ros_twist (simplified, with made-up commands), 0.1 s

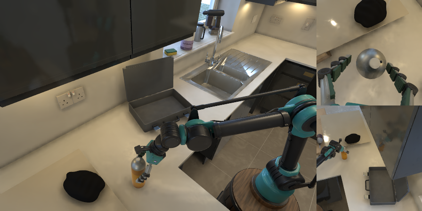R 713 512 124, 32 35 -88, 74 -67 0, 104. Camera 378 796 864, 50 -58 -64, -72 -69 6

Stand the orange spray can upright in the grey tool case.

twist: {linear: {x: 0.002, y: 0.008, z: -0.010}, angular: {x: 0.00, y: 0.00, z: 0.00}}
gripper: {position: 0.104}
